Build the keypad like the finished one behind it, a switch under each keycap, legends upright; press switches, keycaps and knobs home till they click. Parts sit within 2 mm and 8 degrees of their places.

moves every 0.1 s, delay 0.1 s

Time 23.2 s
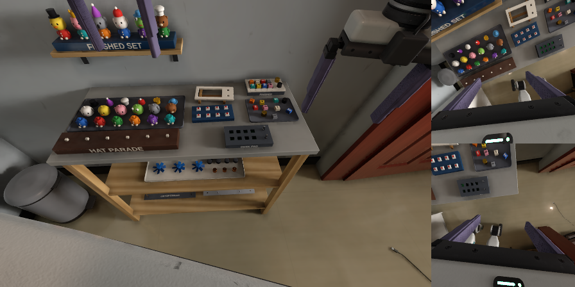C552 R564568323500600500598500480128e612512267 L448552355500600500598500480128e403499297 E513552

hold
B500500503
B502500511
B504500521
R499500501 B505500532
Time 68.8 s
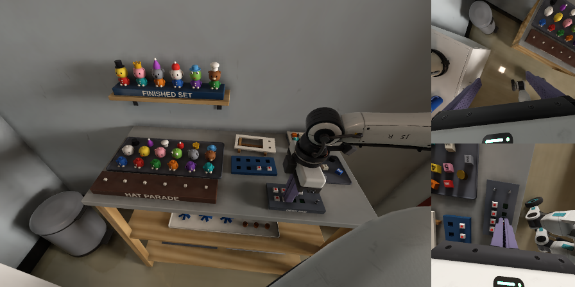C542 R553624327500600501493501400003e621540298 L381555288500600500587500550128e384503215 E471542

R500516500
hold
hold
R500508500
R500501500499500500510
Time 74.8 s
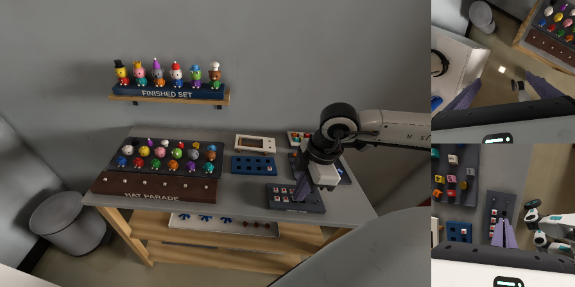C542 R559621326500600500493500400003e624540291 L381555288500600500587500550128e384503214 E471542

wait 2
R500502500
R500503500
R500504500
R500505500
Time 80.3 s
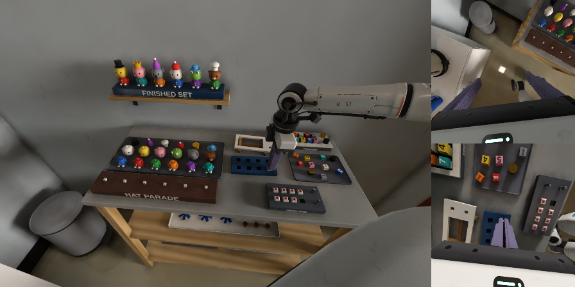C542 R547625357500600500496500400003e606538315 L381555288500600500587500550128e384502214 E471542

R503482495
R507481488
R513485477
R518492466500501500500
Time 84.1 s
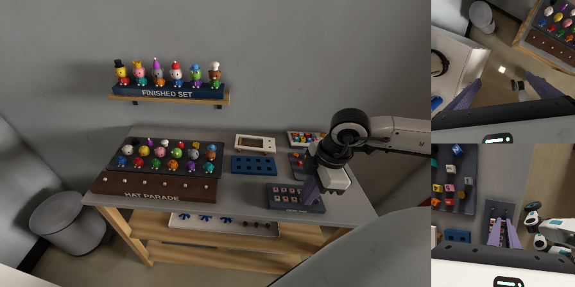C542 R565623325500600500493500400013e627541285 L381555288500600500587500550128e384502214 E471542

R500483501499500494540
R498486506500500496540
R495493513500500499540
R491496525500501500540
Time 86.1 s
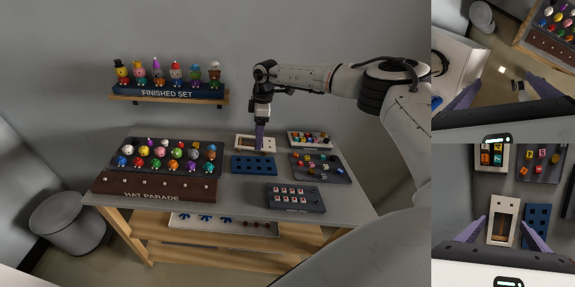C542 R540621390506600498485499401098e577538330 L381555288500600500587500550128e385502214 E471542

hold
hold
hold
R499506500
R499511501
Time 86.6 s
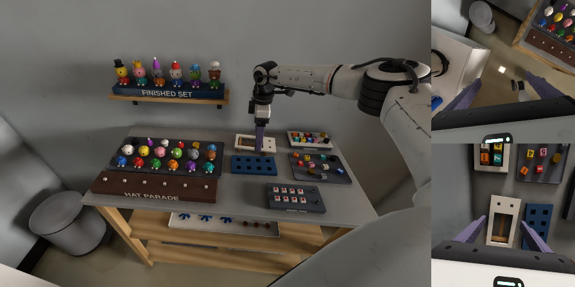C542 R540622390506600499485500401098e578538330 L381555288500600500587500550128e385502214 E471542

R499510501
R499505500
R500502500
hold
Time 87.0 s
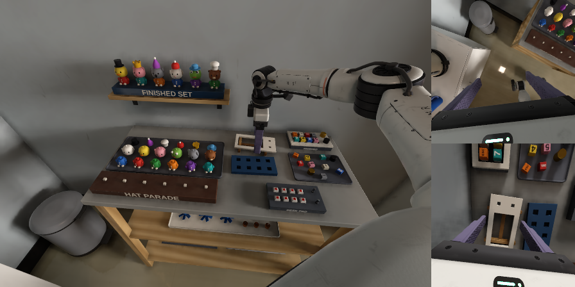C542 R540625390506600499485500401098e576540330 L381555288500600500587500550128e385502214 E471542

hold
R500500500500500500494
hold
hold
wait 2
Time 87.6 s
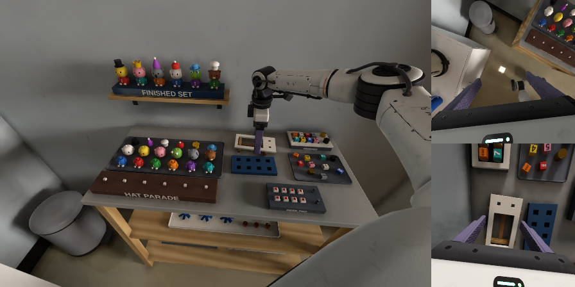C542 R540626390506600499485500401092e576540330 L381555288500600500587500550128e385502214 E471542

R500500500500500500494
hold
R500500500500500500494
hold
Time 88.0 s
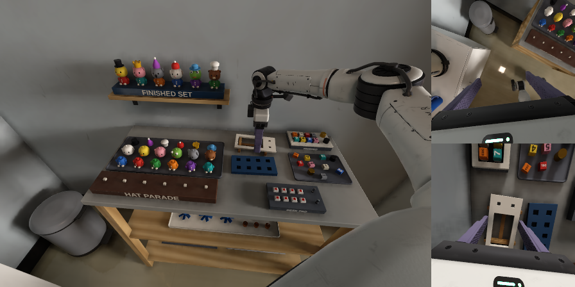C542 R540626390506600499485500401086e576540330 L381555288500600500587500550128e385502214 E471542

hold
hold
R500500500500500500494
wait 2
R500493500
R500487499
R502483493
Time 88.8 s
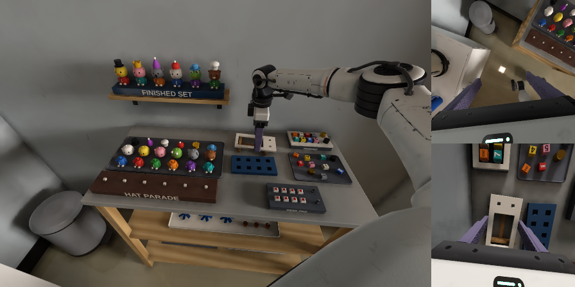C542 R540624390506600499485500401084e577539330 L381555288500600500587500550128e384502214 E471542

R505483485500499500500
R510486472
R514489460500499500500
R516494453499498500500
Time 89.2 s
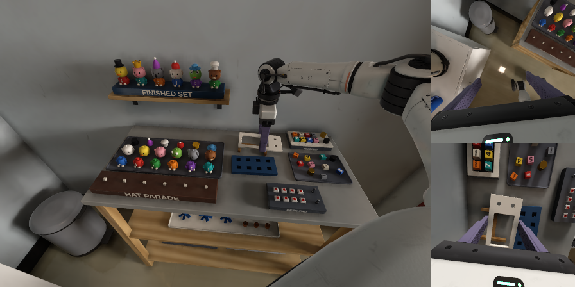C542 R543617381506600500486501401084e586536327 L381555288500600500587500550128e385502214 E471542

R517498449499498500500
R517500448499498500500
R517500448
R517500449498498500500
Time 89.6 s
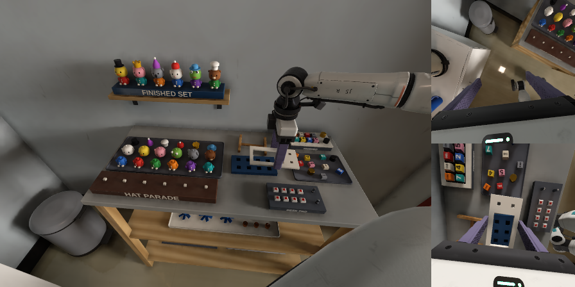C542 R551616358506600501489501401084e604536316 L381555288500600500587500550128e384502214 E471542

R517500449
R517501451499498500500
R516502456
R511502467499499500500
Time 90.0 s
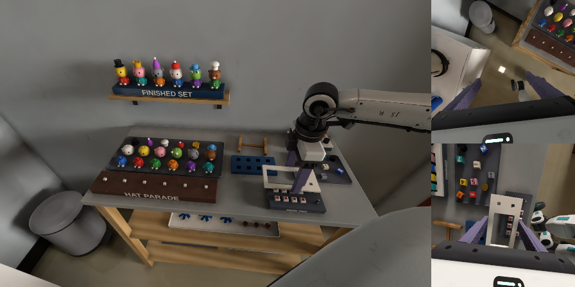C542 R559616337506600501492501400084e618539301 L381555288500600500587500550128e384502214 E471542

R507502480
R503504491
R501505498
R500503500
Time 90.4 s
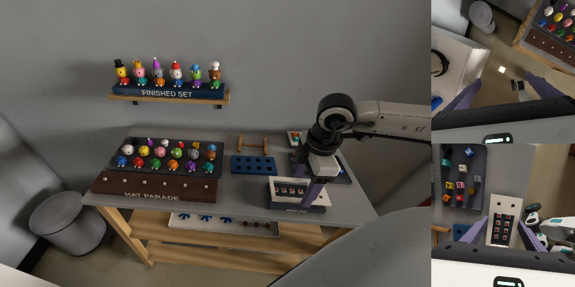C542 R561618329506600500492500400084e623540294 L381555288500600500587500550128e384502214 E471542

hold
hold
R500503501
R500506501
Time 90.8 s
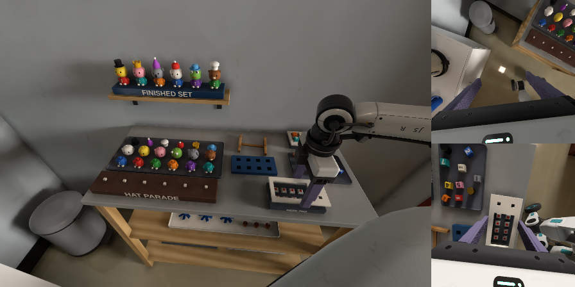C542 R561618329506600500492500400084e623540294 L381555288500600500587500550128e385502214 E471542

R500507500
R500508500
R500508500500499500500
R500508500
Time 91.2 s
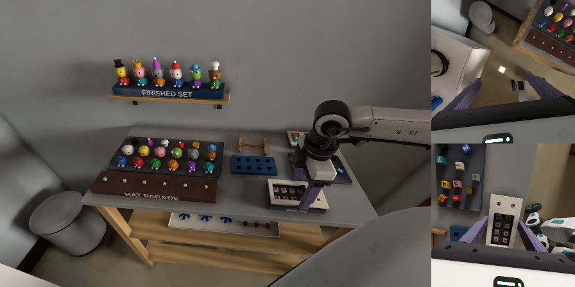C542 R561622329506600500493500400084e623540295 L381555288500600500587500550128e385502214 E471542

R500506500
R500505500
R500503500
R500503500
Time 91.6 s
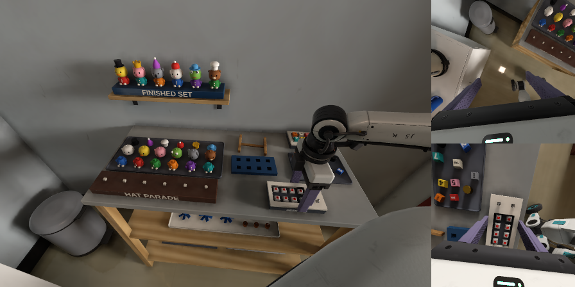C542 R561624329506600500493500400084e622540295 L381555288500600500587500550128e385502214 E471542

hold
hold
R500503500500500500511
hold
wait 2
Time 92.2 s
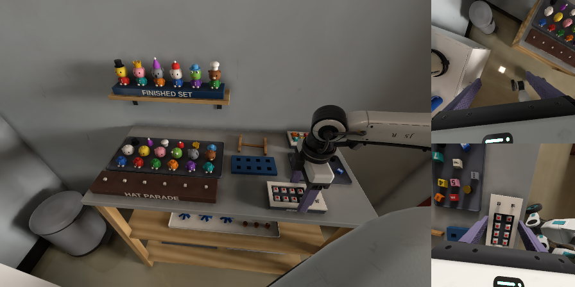C542 R561624329506600500493500400084e622540296 L381555288500600500587500550128e385502214 E471542

hold
hold
hold
hold
R500490500500500503500
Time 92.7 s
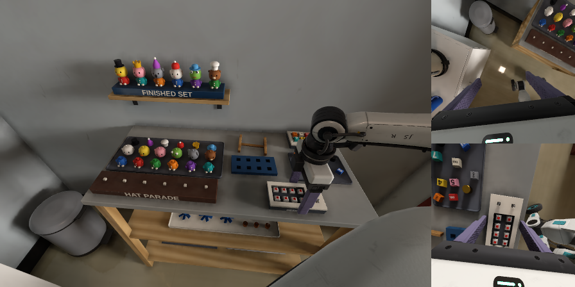C542 R561625329506600500493500400095e622540295 L381555288500600500587500550128e384502214 E471542

R501481501501501506460
R502482506501502505460
R504488513500504501460
R507492526499508500500
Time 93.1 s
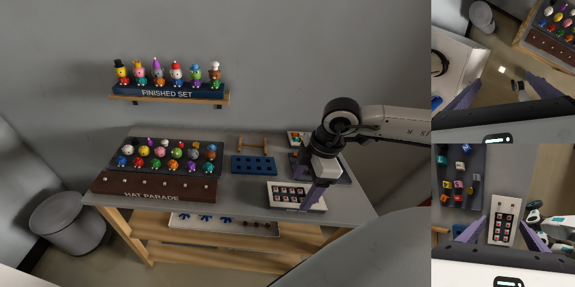C542 R562620330500600501492501400095e625540291 L381555288500600500587500550128e384502214 E471542

R511494538500511500500
R513497544501513500460
R514499546501514500469
R515500547500515500500
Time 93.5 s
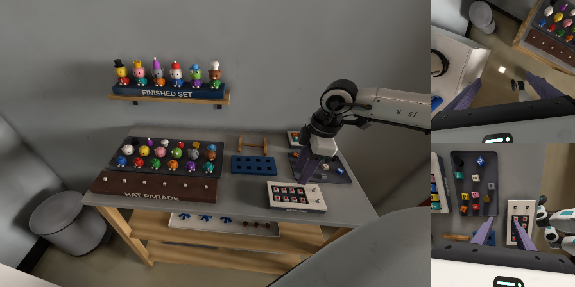C542 R566616345500600500476500403055e622539296 L381555288500600500587500550128e384502214 E471542

R515501547500515499500e484494523
R514504545501513499500e483492523 Le500497499
R513508541501512499500
R510512531501509500500
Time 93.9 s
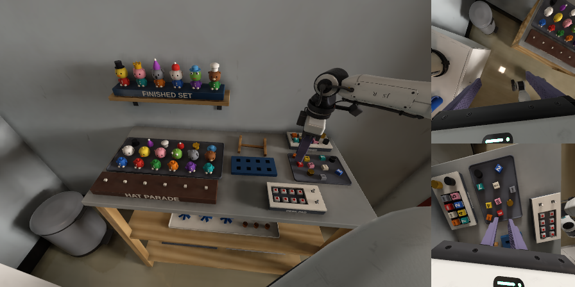C542 R571618364500600499458499409028e614538306 L381556288500600500587500550128e384502214 E471542

R506517518501505500500
R503513508
R500508502501501499500
hold
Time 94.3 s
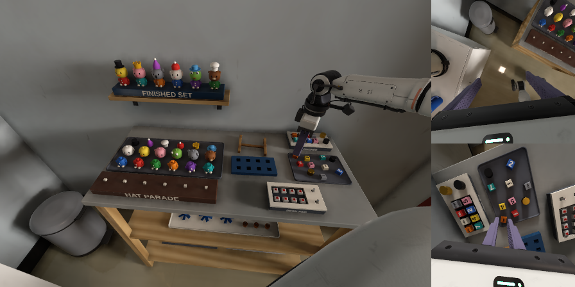C542 R575623376500600499447499415024e609538311 L381555288500600500587500550128e384502214 E471542

hold
hold
R501506499500499500500
R501512498
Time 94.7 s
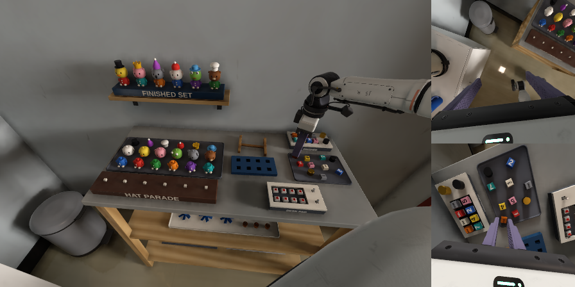C542 R575624376500600500447500415024e609538312 L381555288500600500587500550128e384502214 E471542

R500511498500499500500
R500506500
R500502500
hold
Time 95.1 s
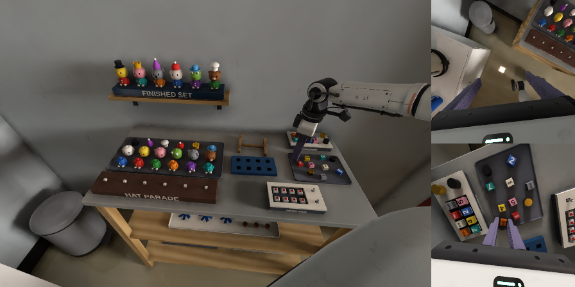C542 R575628375501600500448500415024e609539312 L381555288500600500587500550128e384502214 E471542

R500500500500500501476
hold
hold
hold
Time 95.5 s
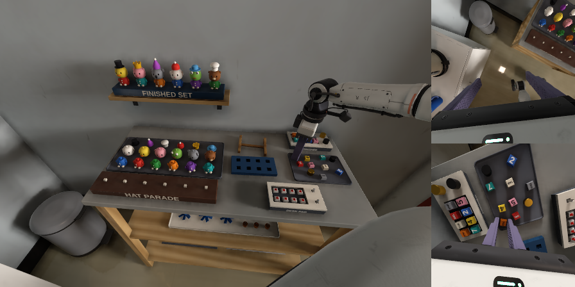C542 R575628375500600500448500415024e609539312 L381555288500600500587500550128e384502214 E471542

hold
hold
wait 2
R500491500
R499483499
